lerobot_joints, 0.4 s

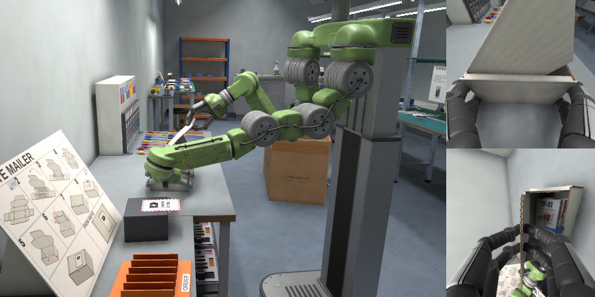R joints -30 -29 76 88 117 107 -9, 547 -64 218, 80 -9 -59, -59 7 -81, 0, tips 18 -2 144, 18 10 145, -18 10 145, -18 -3 144. L joints 6 40 31 8 96 -119 24, 622 48 39, -12 -84 -53, -99 15 0, 126, tips 19 75 145, 18 -80 141, -18 -77 144, -18 70 147. Torso joints 622. Base. Camera 639 1259 478, -16 -95 -26, -99 16 3
{"right_j1.pos": -30.5, "right_j2.pos": -28.8, "right_j3.pos": 76.5, "right_j4.pos": 88.3, "right_j5.pos": 117.0, "right_j6.pos": 107.3, "right_j7.pos": -9.4, "right_grip.pos": 0, "right_thumb_x.pos": 18.5, "right_thumb_y.pos": -2.3, "right_thumb_z.pos": 144.4, "right_index_x.pos": 18.4, "right_index_y.pos": 10.4, "right_index_z.pos": 145.0, "right_middle_x.pos": -18.4, "right_middle_y.pos": 9.6, "right_middle_z.pos": 145.1, "right_ring_x.pos": -18.4, "right_ring_y.pos": -3.2, "right_ring_z.pos": 144.3, "left_j1.pos": 6.1, "left_j2.pos": 40.2, "left_j3.pos": 31.5, "left_j4.pos": 8.4, "left_j5.pos": 96.5, "left_j6.pos": -119.3, "left_j7.pos": 24.1, "left_grip.pos": 100, "left_thumb_x.pos": 18.8, "left_thumb_y.pos": 75.1, "left_thumb_z.pos": 144.9, "left_index_x.pos": 18.4, "left_index_y.pos": -80.2, "left_index_z.pos": 141.2, "left_middle_x.pos": -18.4, "left_middle_y.pos": -76.6, "left_middle_z.pos": 144.5, "left_ring_x.pos": -18.4, "left_ring_y.pos": 70.3, "left_ring_z.pos": 146.9, "t1.pos": 621.7, "forward.pos": 0.0, "left.pos": 0.0, "turn_left.pos": 0.0}

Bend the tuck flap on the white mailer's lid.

{"right_j1.pos": -34.0, "right_j2.pos": -30.4, "right_j3.pos": 68.1, "right_j4.pos": 95.1, "right_j5.pos": 113.3, "right_j6.pos": 93.1, "right_j7.pos": 2.7, "right_grip.pos": 0, "right_thumb_x.pos": 18.4, "right_thumb_y.pos": 16.5, "right_thumb_z.pos": 132.5, "right_index_x.pos": 18.4, "right_index_y.pos": -19.4, "right_index_z.pos": 128.1, "right_middle_x.pos": -18.4, "right_middle_y.pos": -20.7, "right_middle_z.pos": 127.1, "right_ring_x.pos": -18.4, "right_ring_y.pos": 24.8, "right_ring_z.pos": 124.4, "left_j1.pos": 5.9, "left_j2.pos": 39.9, "left_j3.pos": 31.8, "left_j4.pos": 8.6, "left_j5.pos": 96.3, "left_j6.pos": -119.2, "left_j7.pos": 24.1, "left_grip.pos": 98, "left_thumb_x.pos": 18.9, "left_thumb_y.pos": 66.6, "left_thumb_z.pos": 148.0, "left_index_x.pos": 18.4, "left_index_y.pos": -65.4, "left_index_z.pos": 147.2, "left_middle_x.pos": -18.4, "left_middle_y.pos": -55.6, "left_middle_z.pos": 150.2, "left_ring_x.pos": -18.4, "left_ring_y.pos": 44.6, "left_ring_z.pos": 151.7, "t1.pos": 621.6, "forward.pos": 0.0, "left.pos": 0.0, "turn_left.pos": 0.0}
